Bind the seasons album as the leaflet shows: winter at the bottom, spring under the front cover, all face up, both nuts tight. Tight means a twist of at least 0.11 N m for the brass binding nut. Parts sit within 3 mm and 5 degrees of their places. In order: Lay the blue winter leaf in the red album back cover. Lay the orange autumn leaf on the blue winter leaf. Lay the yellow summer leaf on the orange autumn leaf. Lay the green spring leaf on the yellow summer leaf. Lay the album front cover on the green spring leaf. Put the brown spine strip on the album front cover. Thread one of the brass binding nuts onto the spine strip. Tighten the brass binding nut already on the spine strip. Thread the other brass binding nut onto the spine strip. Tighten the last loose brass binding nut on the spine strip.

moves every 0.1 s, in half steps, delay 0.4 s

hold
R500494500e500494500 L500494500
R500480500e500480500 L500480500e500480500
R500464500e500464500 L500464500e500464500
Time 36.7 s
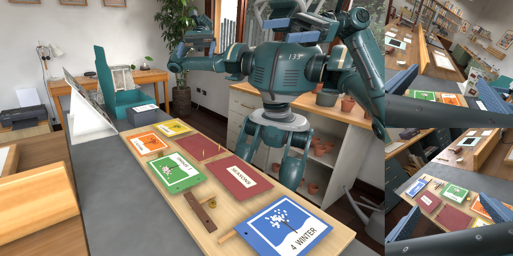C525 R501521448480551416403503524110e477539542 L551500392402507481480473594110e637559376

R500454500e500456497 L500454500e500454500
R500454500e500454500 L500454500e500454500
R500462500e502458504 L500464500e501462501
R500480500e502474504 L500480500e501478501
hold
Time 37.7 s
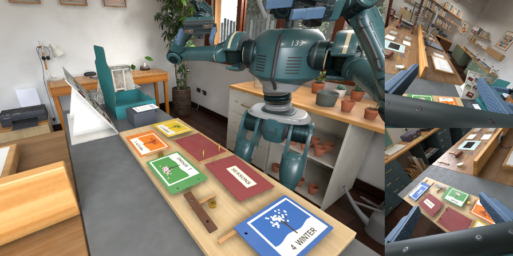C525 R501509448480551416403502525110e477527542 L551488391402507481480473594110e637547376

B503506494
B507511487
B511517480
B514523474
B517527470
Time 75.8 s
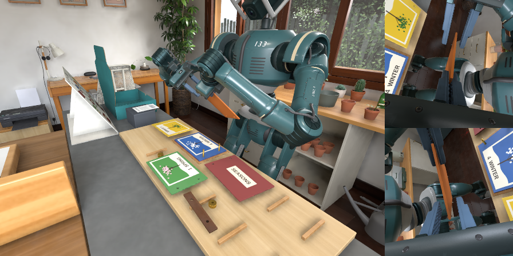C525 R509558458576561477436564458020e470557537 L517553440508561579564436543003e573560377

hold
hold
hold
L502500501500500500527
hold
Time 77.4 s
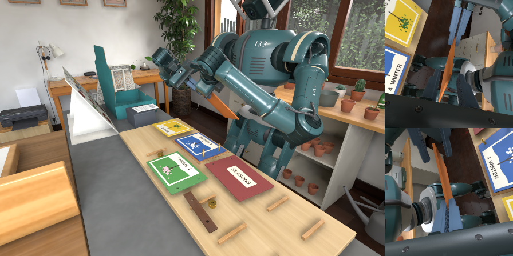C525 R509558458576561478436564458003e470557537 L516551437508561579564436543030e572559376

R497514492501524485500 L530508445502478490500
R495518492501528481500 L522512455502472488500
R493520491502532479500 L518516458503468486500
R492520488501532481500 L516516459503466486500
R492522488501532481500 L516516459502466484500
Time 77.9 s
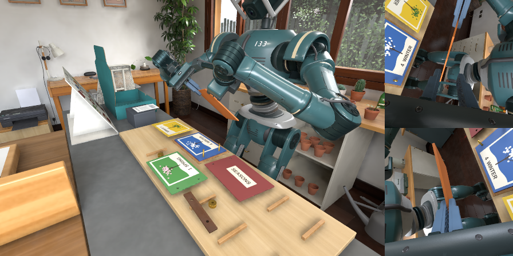C525 R509559457576558472436567464003e471558539 L525548419505560580559434546030e587549367

R492522488502532479500 L516516459504466484500
R491522490502532479500 L516516459503466486500
R491522490501532481500 L516516457503466486500
R491522490501532481500 L516516457503466486500e558488505
R491522490502532479500 L515516456503466486500
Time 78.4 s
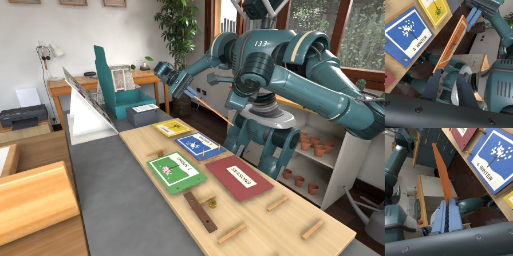C525 R507565454574543448442580485003e477565552 L530552406486558580531425559030e608547364

R489522489503534480500 L516518457501466485500
R491522490503532480500 L516516457501464485500
R490522492501532481500 L517516455504464484500
R488522491501532481500 L517518455504466484500
R486522491502532479500 L515518454503466486500
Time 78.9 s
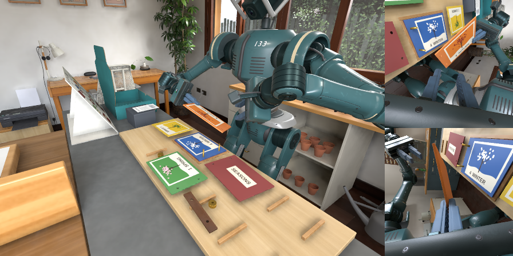C525 R504571452563533430454589501003e483568561 L534556395471558576504422562030e620544365

R488524493501532481500 L516518457503466486500
R490524494501532481500 L517516455503466486500
R490520494502528484500 L514514463502470488500
R493514495501518487500 L510510474502480490500
R495506496500510494500 L506508485500488494500
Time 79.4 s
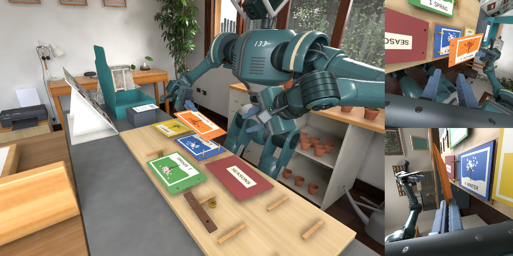C525 R501578449542525413475596515003e490570570 L539561382454562564471421555030e636532368

R496504499501506498500 L503504493
hold
hold
hold
hold
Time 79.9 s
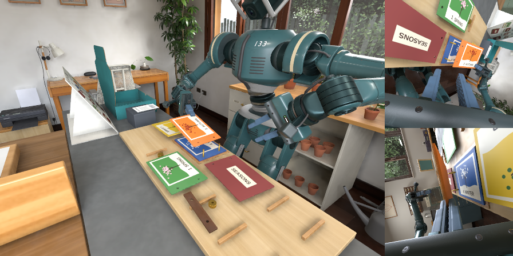C525 R499581448530522407487597519003e493570573 L541564376449564557457423548030e641526370

R507500492
R512500485499500497500
R519498477
R520500476
R519500477
R515504482
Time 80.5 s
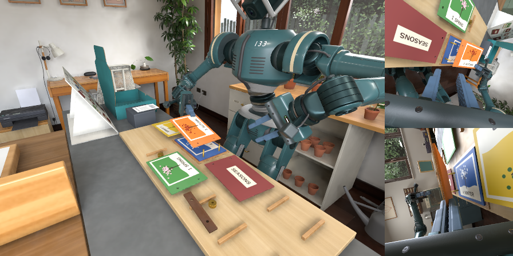C525 R501581447530522407488597519003e493571571 L541564376449564557457423548030e641526370

R508508490
R501514496
R500516500
R500516500
R500514500
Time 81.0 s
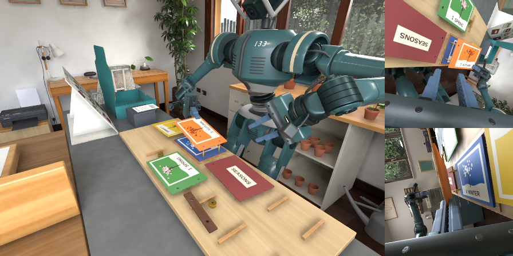C525 R505582441530522407488597519003e492574567 L541564376449564557457423548030e641526370

R500512500
hold
hold
hold
R500502500500500500527
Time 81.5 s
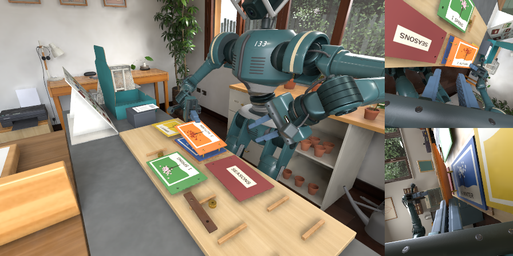C525 R505585442530522407488597519003e493575567 L541564376449564557457423548030e641526370

hold
R500500500
hold
hold
hold
R500502500504500501500 L495502507
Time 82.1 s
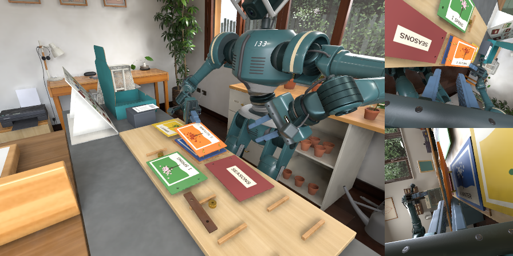C525 R505586442530521407489598519015e494576567 L541564376449564557457423548030e641526370

R500504500509500505500 L489506517501500498500
R500510500517500511500 L478512534503502497500
R501516503526500516500 L467520554503504497500
R499520502531500520500 L458526565503504497500
R499522502532500523500 L456526571504504495500
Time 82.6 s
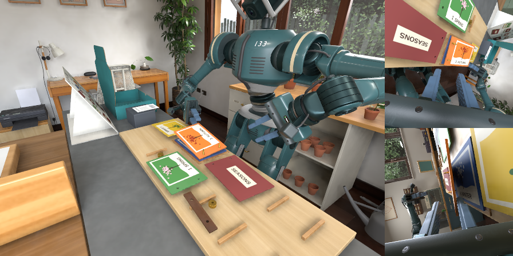C525 R505586442530523407488597520030e493575567 L541564377449564557457424548030e640527370

R499518504531500520500 L456526571502504494500
R498516506529500520500 L456524571502504494500
R496512511522500515500 L456524571504504495500
R494508517512500509500 L456524571504504495500
R490498520 L456524571503504497500
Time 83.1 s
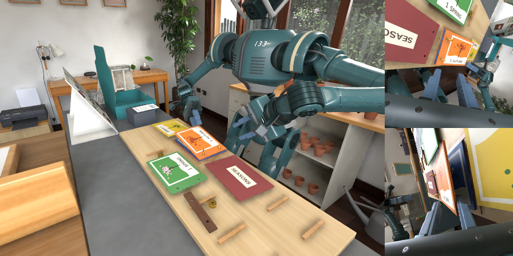C525 R505590442525547415474588540030e488573562 L532570390453564560456423547030e633538367

R490492522502500501500 L455520573503504497500
R486480520 L453516572504504495500
R480468518501498498500 L452514576504504495500
R467460513501494496500 L452512574504504495500
R448458506505490493500 L452510574504504495500
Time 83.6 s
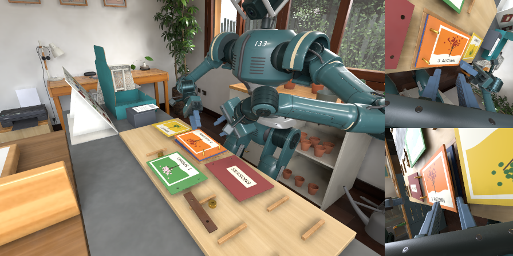C525 R504593445519562424464577554030e486572560 L520576410458564564454424546030e617551367

R428466498508488490500 L452510574504504495500
R412484494509484488500 L452512574504504495500
R408502495507482488500 L457520567504504495500
R413518497507482488500 L465534557503504497500
R430528497506486490500 L473540543
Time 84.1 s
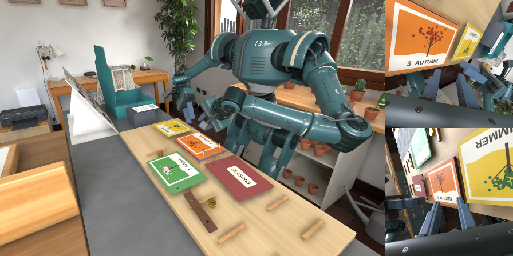C525 R496585449523563426464576554030e481565563 L507580430464564568452425545030e597561370

R458532497504492495500 L484536526501502498500
R481528499 L492524514
R494516500500500500500 L496512505
R498506499 L499504502
hold
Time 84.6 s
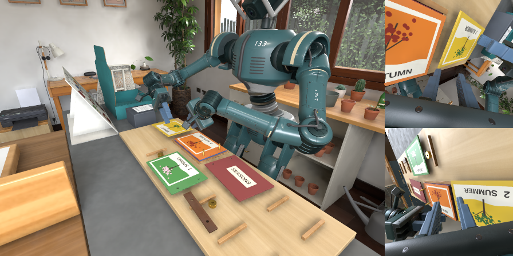C525 R473586448541564435465577554030e476562553 L496587446469563572451425545030e581567378

hold
hold
R500508500 L500502500
R500514500 L498506499
R501518498 L497508501
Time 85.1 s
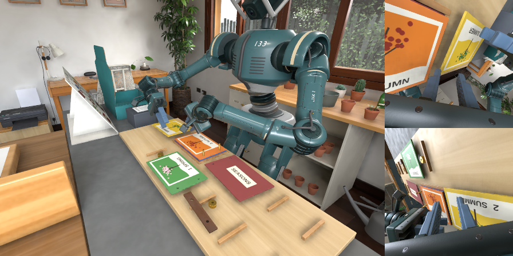C525 R471590448542564436465577554030e476563551 L495590448470563572451425545030e580568380

R499518497 L497506501
R498518499 L497506501
R498516499 L498506499
R500512500 L498504499
hold
hold
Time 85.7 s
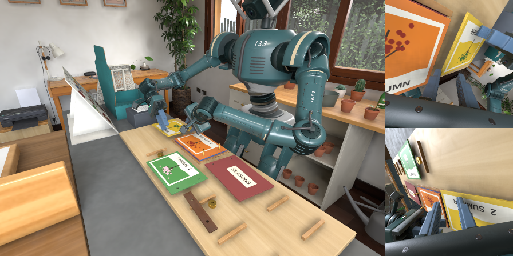C525 R471594447542564436465577554030e477565551 L495592448470563572451425545030e580569380

L495504507
L491506512
L490508515
L490508515500502500500
L491510514
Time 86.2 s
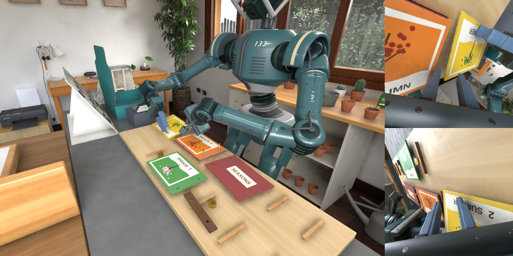C525 R471594447542564436465577553029e477565551 L494592449470563572451425545030e580569380

L491508514
L495506509
hold
hold
L498500499
